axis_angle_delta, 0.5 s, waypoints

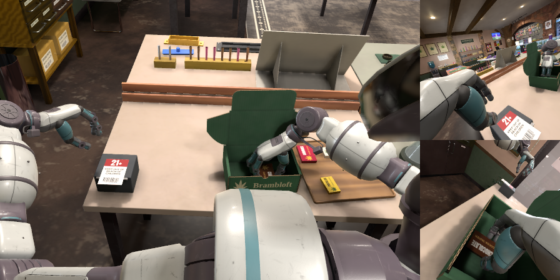R 737 44 804, 5 1 -100, -8 100 0, 49, tips 22 21 154, 30 90 155, 6 91 154. L 692 613 975, 15 -45 -88, -85 39 -34, 32, tips 21 -32 153, 30 -84 155, 6 -84 154. Base. Camera -138 244 1686, 76 0 -65, 2 -100 3

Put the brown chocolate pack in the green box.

right position: -0.1 -0.1 -0.2; rotation: -0.96 -0.16 -0.21 0.2; gripper: 5.2; thumb: 0.0 -0.2 0.0; index: 0.0 0.2 0.0; middle: 0.0 0.2 0.0
left position: 0.0 0.0 0.0; thumb: 0.0 0.1 0.0; index: 0.0 0.0 -0.1; middle: 0.0 0.0 0.0
base: 0.0 0.0 0.0
